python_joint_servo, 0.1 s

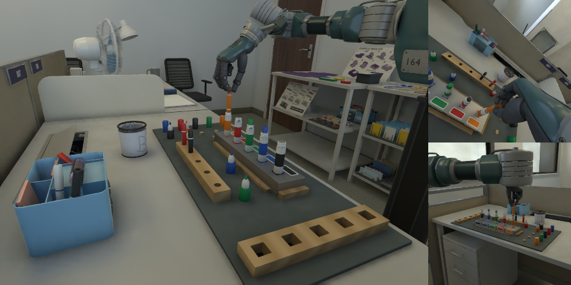R joints 94 76 -92 123 -117 67 -128, 499 -263 187, 0 -1 -100, 100 -1 0, 3, tips 16 40 124, 22 58 123, 3 59 122, -10 40 66, -21 39 59. Torso joints 622. Base. Camera 840 393 304, -38 -85 -36, -92 40 3
arm.servo_j([1.638, 1.332, -1.605, 2.146, -2.045, 1.172, -2.227])
arm.gripper.move(0.003)
arm.move_thumb(0.016, 0.040, 0.124)
arm.move_index(0.022, 0.058, 0.123)
arm.move_middle(0.003, 0.059, 0.122)
arm.move_ring(-0.010, 0.040, 0.066)
arm.move_little(-0.021, 0.039, 0.059)
torso.move(0.622)
base.move(0.000, 0.000, 0.000)

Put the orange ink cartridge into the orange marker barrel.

arm.servo_j([1.607, 1.333, -1.619, 2.145, -2.080, 1.142, -2.212])
arm.gripper.move(0.000)
arm.move_thumb(0.015, 0.051, 0.121)
arm.move_index(0.021, 0.054, 0.122)
arm.move_middle(0.004, 0.053, 0.120)
arm.move_ring(-0.010, 0.040, 0.065)
